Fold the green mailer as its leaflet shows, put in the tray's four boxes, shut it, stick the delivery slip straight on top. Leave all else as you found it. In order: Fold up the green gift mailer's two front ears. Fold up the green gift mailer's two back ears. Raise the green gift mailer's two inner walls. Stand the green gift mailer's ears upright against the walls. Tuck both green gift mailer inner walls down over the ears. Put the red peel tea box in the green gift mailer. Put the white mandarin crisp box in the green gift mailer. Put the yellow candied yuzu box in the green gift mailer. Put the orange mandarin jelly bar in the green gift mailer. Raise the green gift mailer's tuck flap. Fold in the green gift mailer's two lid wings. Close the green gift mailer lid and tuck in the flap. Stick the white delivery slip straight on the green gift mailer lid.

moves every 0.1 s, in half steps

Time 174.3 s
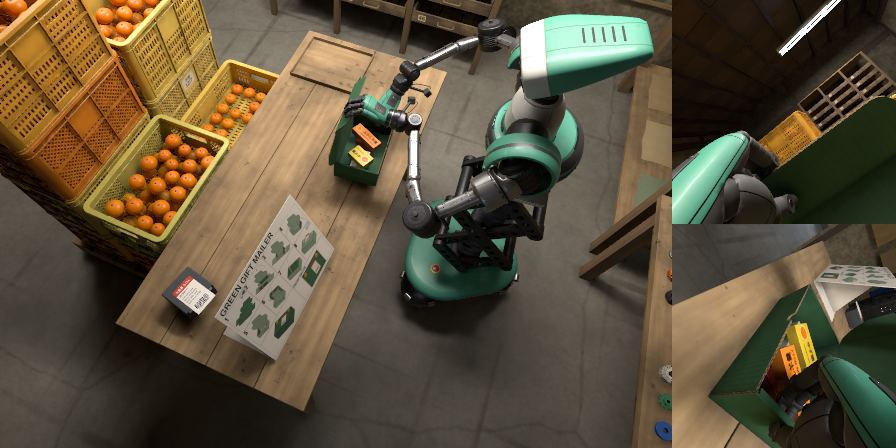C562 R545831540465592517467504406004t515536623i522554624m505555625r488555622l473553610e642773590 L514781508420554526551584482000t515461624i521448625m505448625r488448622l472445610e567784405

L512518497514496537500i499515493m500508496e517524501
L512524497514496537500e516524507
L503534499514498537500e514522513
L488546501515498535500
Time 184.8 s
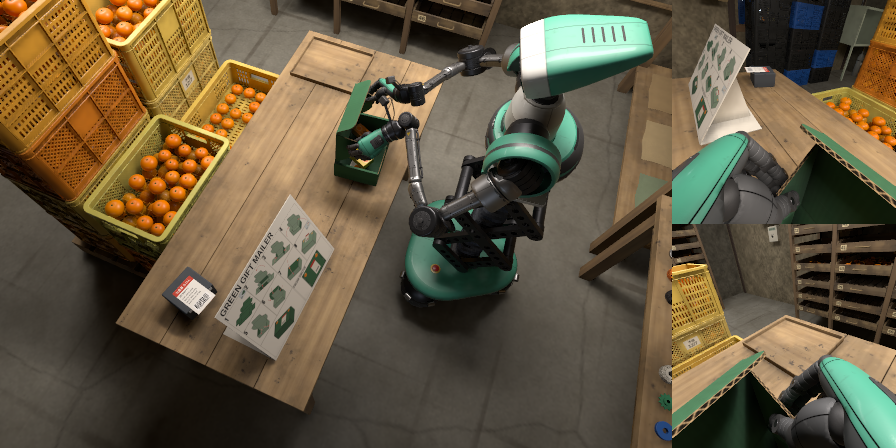C562 R530803540432573497494498600000t518543623i519558626m504554626r488548619l473550609e626787573 L516804488445573541561501580000t518458623i518444626m504448625r488453620l472451609e574793408

R499500493t498516494i501485495m500493497 L502504505503508499500t498485493i502514494m501506497
R501500503496488500500t500502500i500498500m500499500 L499502497503512499500t500499500i499502500m500501500
R504500511496484500500t500499500i499501500m501502500r500501500l500501500 L497502488502514496500t500501500i498500500m500499500r500499500l500499500
R505500518498484499500i499501500m501502500r500502500l500502500 L495502482501514498500t500501500i499499500m500498500r500498500l500498500
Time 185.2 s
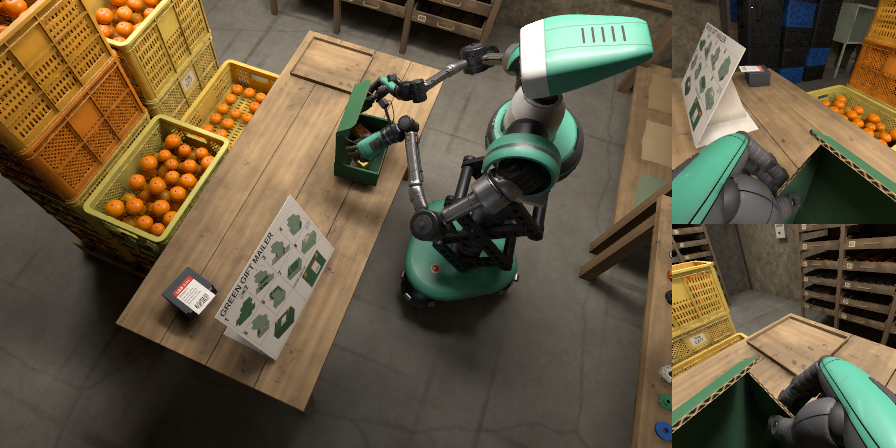C562 R531803542432573492488500599001t518541624i520560627m505555626r488548619l473551609e629786575 L516804486448573544565500576000t519460624i517443626m504447625r488453620l473451609e574793405

R505500522500484500500t500502499i500498499m500499499r500499500l500499500 L492502479501516498500t500499500m500499500r500499500l500499500
R503498523500480500500t500501500i500499500m500499500r500501500l500501500e534478535 L488500477501520498500t500500499i499499500m500499500r500499500l500499500
R502498525500478500500t500496500i500504500m500504500r500504500l500504500 L487500476500522500500t499504500i498496500m500495500r500496500l499495500
R501500527500476500500t499488500i500509500m500511500r499515501l499516501 L486500478500522500500t498513500i501490500m500483501r499483501l500484500
